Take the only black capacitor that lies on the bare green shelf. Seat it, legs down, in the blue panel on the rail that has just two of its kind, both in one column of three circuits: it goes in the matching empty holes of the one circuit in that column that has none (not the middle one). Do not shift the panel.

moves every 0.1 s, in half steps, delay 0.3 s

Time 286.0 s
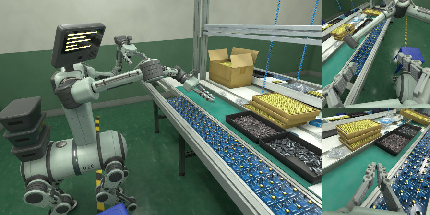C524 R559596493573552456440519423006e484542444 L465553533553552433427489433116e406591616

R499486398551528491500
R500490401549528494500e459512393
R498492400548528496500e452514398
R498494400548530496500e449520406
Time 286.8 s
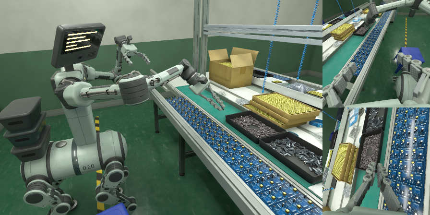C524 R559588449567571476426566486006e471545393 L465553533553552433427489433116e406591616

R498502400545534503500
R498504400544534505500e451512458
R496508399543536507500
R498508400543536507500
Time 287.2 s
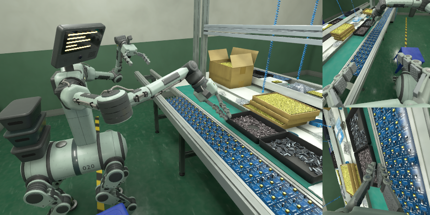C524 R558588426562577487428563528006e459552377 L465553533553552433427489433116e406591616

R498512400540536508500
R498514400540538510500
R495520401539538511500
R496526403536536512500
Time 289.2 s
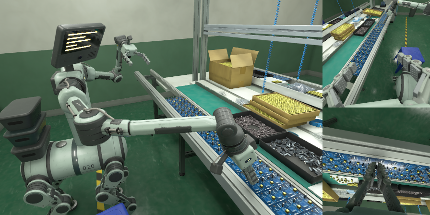C524 R558607362545588516474496596006e446560366 L465553533553552433427489433116e406590616

R496508500
R496512500
R497510501
R500506500
R500504500
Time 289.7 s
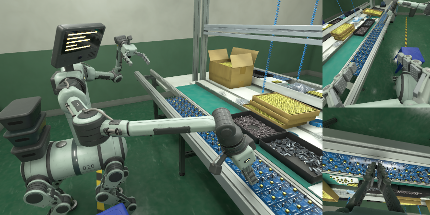C524 R557608362545588516474496597006e445560366 L465553533553552433427489433116e406590616

hold
hold
hold
hold
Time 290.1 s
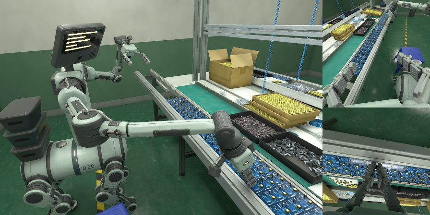C524 R557609362545588516474496597006e445560365 L465553533553552433427489433116e406590616

hold
hold
hold
R500500500499500497500
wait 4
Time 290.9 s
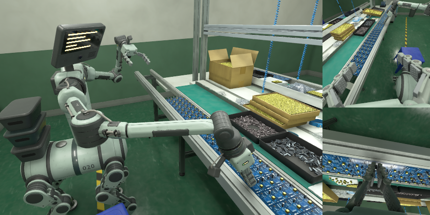C524 R557609362546587515474497597006e444560365 L465553533553552433427489433116e406590616

hold
R500502500
R500504500
R500504500
R500504500
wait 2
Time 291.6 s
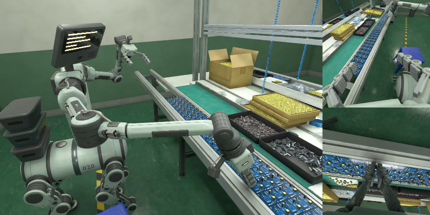C524 R557610362546587515474497597006e444561365 L465553533553552433427489433116e406590616

hold
R500500500500500500507
hold
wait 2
R499498497
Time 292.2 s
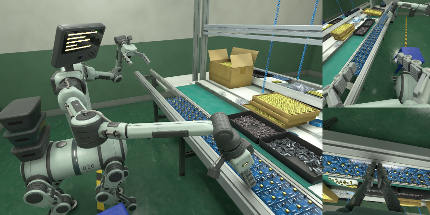C524 R557610362546587515474497597006e444561365 L465553533553552433427489433116e406590616

R499494497
R495482497500500500523
R490466498
R486448496500500500540
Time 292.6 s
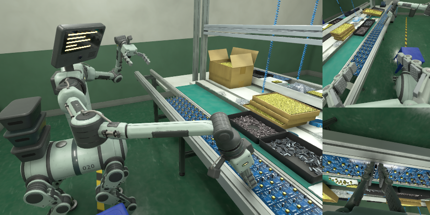C524 R556610362546587515474497596013e444561365 L465553533553552433427489433116e406590616

R480430495500500500530
R477424493
R477426493
R481440493
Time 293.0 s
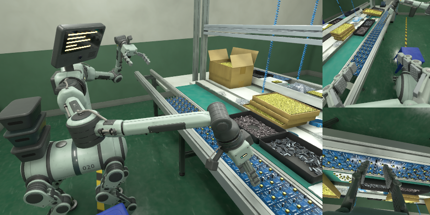C524 R554601361546587515474497597050e442560364 L465553533553552433427489433116e406590616

R486458496
R493476497
hold
R500498500
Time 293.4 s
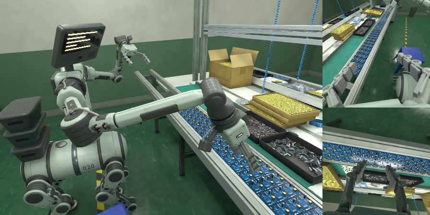C524 R549586359547587515474497597060e440558363 L465553533553552433427489433116e406590616

hold
hold
hold
hold
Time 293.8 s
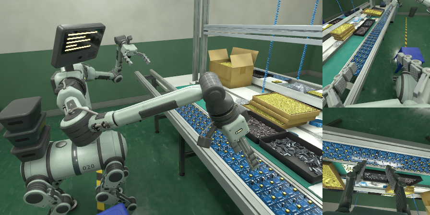C524 R548584359546587515474497597060e440557363 L465553533553552433427489433116e406590616

hold
hold
hold
hold
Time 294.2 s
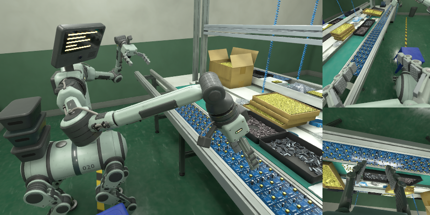C524 R548584359546587515474497597060e440557363 L465553533553552433427489433116e406590616

hold
hold
hold
hold
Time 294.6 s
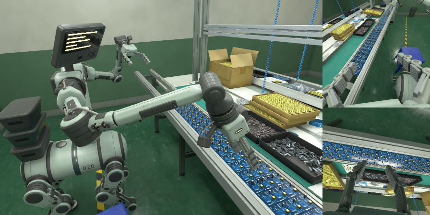C524 R548584359546587515474497597060e440557363 L465553533553552433427489433116e406590616

done
